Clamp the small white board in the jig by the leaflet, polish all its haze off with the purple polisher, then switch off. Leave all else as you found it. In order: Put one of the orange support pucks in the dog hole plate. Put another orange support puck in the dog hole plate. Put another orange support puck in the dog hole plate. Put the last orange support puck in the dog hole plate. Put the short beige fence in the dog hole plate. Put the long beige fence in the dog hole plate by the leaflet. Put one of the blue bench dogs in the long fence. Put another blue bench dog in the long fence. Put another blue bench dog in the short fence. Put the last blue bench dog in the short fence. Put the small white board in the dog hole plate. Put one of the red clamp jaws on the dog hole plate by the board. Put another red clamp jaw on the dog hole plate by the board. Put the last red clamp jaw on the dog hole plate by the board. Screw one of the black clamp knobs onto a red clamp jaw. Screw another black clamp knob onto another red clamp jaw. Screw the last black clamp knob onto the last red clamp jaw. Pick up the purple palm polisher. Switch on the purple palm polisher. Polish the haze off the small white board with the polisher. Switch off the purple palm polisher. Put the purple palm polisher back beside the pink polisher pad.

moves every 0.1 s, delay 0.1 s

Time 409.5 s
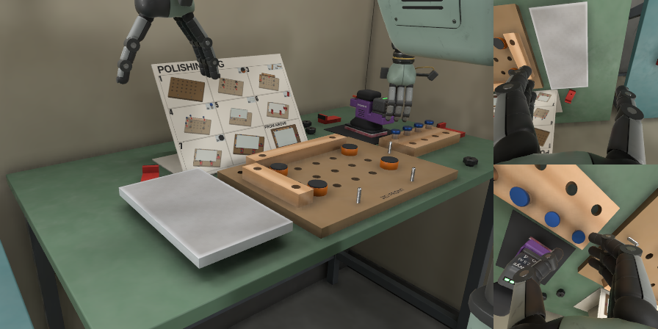C521 R615575549500600500477500403040t500470645i523528647m500528647r477528647e662470501 L471525424500600500411500455126t500576645i523426647m500426647r477426647e444442357

hold
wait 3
R499499498
hold
hold
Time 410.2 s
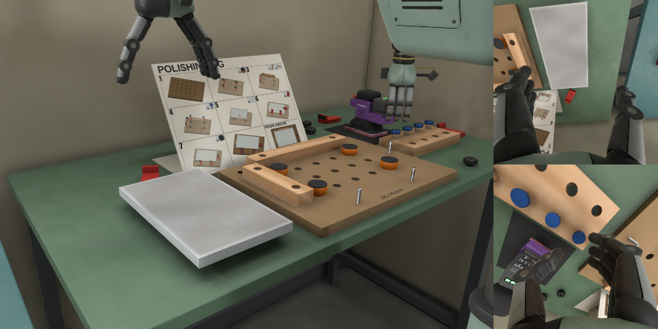C521 R615575549500600501477501403040t500470645i523528647m500528647r477528647e662470501 L471525424500600500411500455126t500576645i523426647m500426647r477426647e444442357

hold
R502509496
R503518494499500500500
R503520495
